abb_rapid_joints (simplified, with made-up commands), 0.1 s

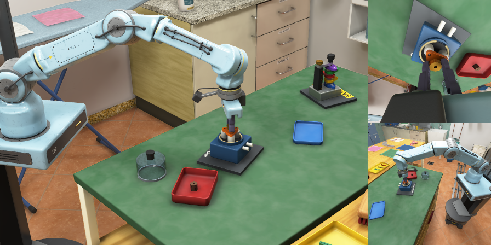R joints -9 59 -23 52 -4 85 -57, 742 3 109, 0 0 -100, 38 -93 0, 21. Torso joints 562. Base. Camera 1046 -1432 920, -26 84 -48, 96 27 -5
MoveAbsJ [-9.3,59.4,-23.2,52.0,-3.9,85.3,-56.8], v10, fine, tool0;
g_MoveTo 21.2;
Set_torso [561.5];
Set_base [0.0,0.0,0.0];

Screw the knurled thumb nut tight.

MoveAbsJ [-11.1,61.5,-29.5,49.6,0.8,88.3,-32.5], v300, fine, tool0;
g_MoveTo 0.0;
